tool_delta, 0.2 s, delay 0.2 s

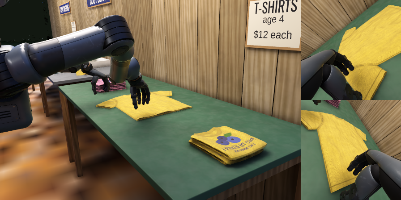R -71 360 1142, 3 100 -2, 32 1 95, 51, tips 17 11 124, 26 79 125, 6 79 125, -15 79 121. L -291 350 1381, 0 100 2, -79 1 -61, 53, tips 17 -11 124, 27 -82 125, 6 -79 125, -15 -79 121. Base. Camera 441, -1 29 96, 100 4 0

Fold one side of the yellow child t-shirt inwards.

R503504528500504496488t500506500i500494500m500494500r500495500 L503497531500500498487t500493500i500508500m500507500r500506500
